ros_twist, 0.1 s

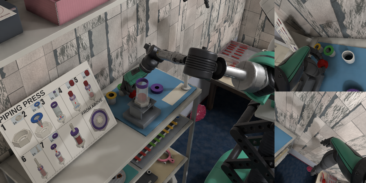R 515 -97 323, 0 0 -100, 100 0 0, 96, tips 15 -12 123, 21 106 124, 4 106 125, -13 107 122, -28 104 102. L 564 347 61, 0 0 -100, -67 -74 0, 27, tips 15 -25 124, 23 -66 125, 6 -66 125, -10 -41 62, -22 -40 56. Camera -135 1256 1051, 45 -61 -66, -81 -59 -1

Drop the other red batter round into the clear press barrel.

right_twist: {linear: {x: 0.000, y: 0.000, z: 0.000}, angular: {x: 0.00, y: 0.00, z: 0.00}}
right_gripper: {position: 0.096}
right_thumb: {thumb_x: 0.000, thumb_y: 0.000, thumb_z: 0.000}
right_index: {index_x: 0.000, index_y: 0.000, index_z: 0.000}
right_middle: {middle_x: 0.000, middle_y: 0.000, middle_z: 0.000}
right_ring: {ring_x: 0.000, ring_y: 0.000, ring_z: 0.000}
right_little: {little_x: 0.000, little_y: 0.000, little_z: 0.000}
left_twist: {linear: {x: -0.014, y: 0.008, z: 0.208}, angular: {x: 0.02, y: 0.01, z: -0.57}}
left_gripper: {position: 0.023}
left_thumb: {thumb_x: 0.000, thumb_y: 0.000, thumb_z: 0.000}
left_index: {index_x: 0.003, index_y: -0.010, index_z: 0.004}
left_middle: {middle_x: 0.000, middle_y: 0.000, middle_z: 0.000}
left_ring: {ring_x: 0.000, ring_y: 0.000, ring_z: 0.000}
left_little: {little_x: 0.004, little_y: 0.000, little_z: 0.010}
